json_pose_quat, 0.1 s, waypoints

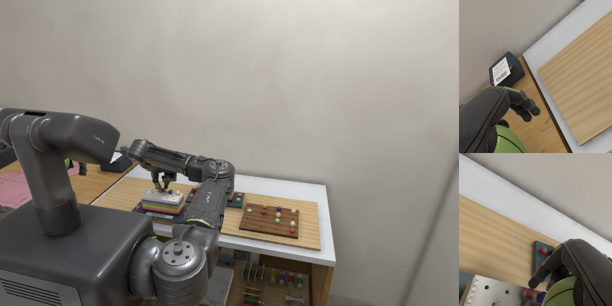R 531 74 967, 0 0 -100, 96 -28 0, 7, tips 15 30 124, 16 60 126, 7 44 70, -10 41 62, -22 40 57. L 444 393 1012, 0 0 -100, -100 1 0, 69, tips 15 -5 124, 23 -89 125, 6 -88 125, -10 -40 66, -22 -39 60. Base. Camera -303 -392 1536, 88 22 -42, 24 -97 1
{"right": {"position": [0.531, 0.074, 0.967], "rotation": [0.002, -0.799, -0.601, 0.000], "gripper": 0.007, "thumb": [0.015, 0.030, 0.124], "index": [0.016, 0.060, 0.126], "middle": [0.007, 0.044, 0.070], "ring": [-0.010, 0.041, 0.062], "little": [-0.022, 0.040, 0.057]}, "left": {"position": [0.444, 0.393, 1.012], "rotation": [0.000, -0.702, 0.712, 0.002], "gripper": 0.069, "thumb": [0.015, -0.005, 0.124], "index": [0.023, -0.089, 0.125], "middle": [0.006, -0.088, 0.125], "ring": [-0.010, -0.040, 0.066], "little": [-0.022, -0.039, 0.060]}, "base": [0.000, 0.000, 0.000]}

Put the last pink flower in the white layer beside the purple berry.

{"right": {"position": [0.531, 0.074, 0.963], "rotation": [-0.001, -0.801, -0.599, -0.002], "gripper": 0.000, "thumb": [0.016, 0.035, 0.123], "index": [0.016, 0.057, 0.124], "middle": [0.007, 0.044, 0.071], "ring": [-0.010, 0.040, 0.062], "little": [-0.021, 0.040, 0.057]}, "left": {"gripper": 0.070, "middle": [0.006, -0.089, 0.125]}, "base": [0.000, 0.001, 0.000]}
